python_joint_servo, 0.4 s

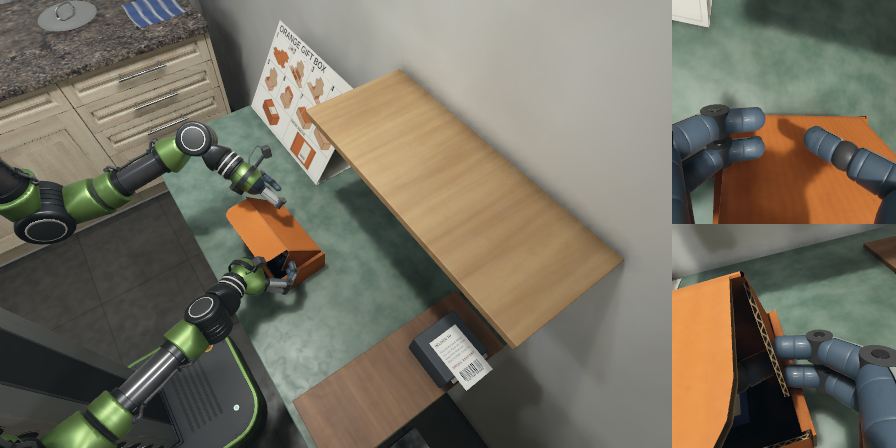R joints -22 -24 104 66 -15 40, 493 -92 104, 91 -9 -41, -14 -99 -8, 0, tips 0 -12 128, 12 1 128, -12 6 128. L joints -7 -3 110 51 -70 86, 551 62 157, 53 -21 -82, -1 -97 24, 26, tips 0 22 130, 12 -21 131, -12 -20 130. Torso joints 789. Base. Camera 349 -474 925, 30 44 -85, 83 -55 1
right.servo_j([-0.378, -0.415, 1.822, 1.151, -0.261, 0.706])
right.gripper.move(0.000)
right.move_thumb(0.000, -0.012, 0.128)
right.move_index(0.012, 0.001, 0.128)
right.move_middle(-0.012, 0.006, 0.128)
left.servo_j([-0.123, -0.059, 1.913, 0.890, -1.224, 1.500])
left.gripper.move(0.026)
left.move_thumb(0.000, 0.022, 0.130)
left.move_index(0.012, -0.021, 0.131)
left.move_middle(-0.012, -0.020, 0.130)
torso.move(0.789)
base.move(0.000, 0.000, 0.000)

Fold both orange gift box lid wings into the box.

right.servo_j([-0.376, -0.414, 1.820, 1.155, -0.264, 0.701])
right.move_thumb(0.000, -0.002, 0.123)
right.move_index(0.012, -0.012, 0.117)
right.move_middle(-0.012, 0.004, 0.128)
left.servo_j([-0.260, 0.111, 1.742, 0.798, -1.323, 1.766])
left.move_index(0.012, -0.021, 0.130)
